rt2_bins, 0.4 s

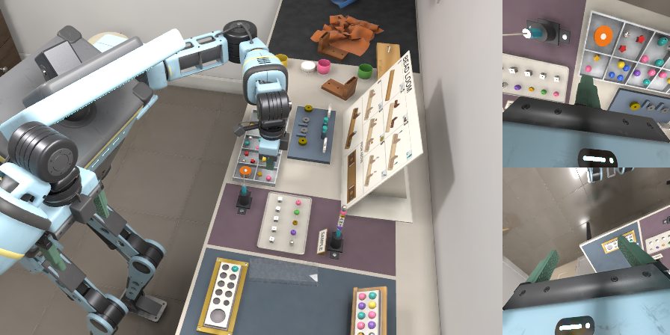R 325 -236 337, 0 0 -100, 0 100 0, 110. L 468 289 73, 0 1 -100, -23 97 0, 0. Base. Camera 790 -550 1031, -28 62 -73, 91 42 0

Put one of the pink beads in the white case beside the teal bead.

0 128 128 128 128 128 128 0 126 129 112 128 128 128 255 128 128 128
